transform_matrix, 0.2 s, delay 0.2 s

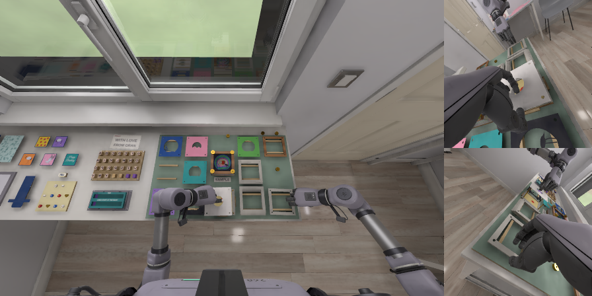R 234 -354 52, 0 0 -100, 0 100 0, 25, tips 15 27 125, 22 67 125, 5 66 125, -11 40 66, -27 38 60. L 236 59 77, -5 -1 -100, -21 98 0, 19, tips 15 -22 108, 23 -69 109, 5 -44 66, -12 -41 59, -27 -38 54. Base. Head 0 69. Camera 216 0 814, 36 0 -93, 0 -100 0
right matrix: -1.000 -0.001 0.002 0.234 -0.001 1.000 -0.001 -0.354 -0.002 -0.001 -1.000 0.052; gripper: 0.025; thumb: 0.015 0.027 0.125; index: 0.022 0.067 0.125; middle: 0.005 0.066 0.125; ring: -0.011 0.040 0.066; little: -0.027 0.038 0.060
left matrix: -0.977 -0.209 -0.053 0.236 -0.209 0.978 -0.011 0.059 0.054 0.000 -0.999 0.077; gripper: 0.019; thumb: 0.015 -0.022 0.108; index: 0.023 -0.069 0.109; middle: 0.005 -0.044 0.066; ring: -0.012 -0.041 0.059; little: -0.027 -0.038 0.054
base: 0.000 0.000 0.000
head: 0.002 1.198

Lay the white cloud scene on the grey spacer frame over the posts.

right matrix: -1.000 0.025 0.002 0.234 0.025 1.000 -0.001 -0.353 -0.002 -0.001 -1.000 0.039; thumb: 0.015 0.026 0.125; index: 0.023 0.067 0.125
left matrix: -0.978 -0.200 -0.053 0.236 -0.200 0.980 -0.012 0.051 0.054 -0.001 -0.999 0.072; gripper: 0.004; thumb: 0.016 -0.026 0.108; index: 0.023 -0.066 0.108; ring: -0.011 -0.041 0.058; little: -0.027 -0.039 0.054
head: -0.001 1.198
